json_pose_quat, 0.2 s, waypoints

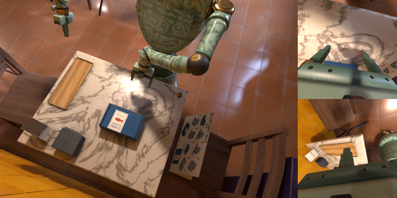R 342 -525 899, 43 17 -89, -90 4 -43, 0. L 389 2 841, 24 2 -97, -6 100 0, 101. Base. Camera 899 205 1857, -39 -10 -92, -43 90 8
{"right": {"position": [0.342, -0.525, 0.899], "rotation": [0.218, -0.688, 0.686, -0.095], "gripper": 0.000}, "left": {"position": [0.389, 0.002, 0.841], "rotation": [0.120, -0.028, 0.992, 0.004], "gripper": 0.101}, "base": [0.000, 0.000, 0.000]}

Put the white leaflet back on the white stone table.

{"left": {"position": [0.479, 0.001, 0.811], "rotation": [0.153, -0.037, 0.987, 0.006]}, "base": [-0.001, 0.000, 0.000]}
